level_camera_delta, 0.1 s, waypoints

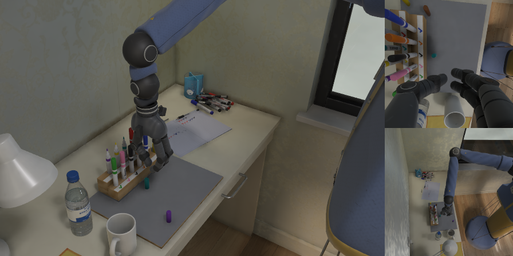R -100 757 939, 4 100 0, 85 -4 -53, 6, tips 0 -14 175, 15 14 177, -15 14 177. Base. Camera 922, 2 56 83, 100 -3 0

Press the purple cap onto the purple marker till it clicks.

R550560420499500504507t500496501i500503501m500503501 B500500500
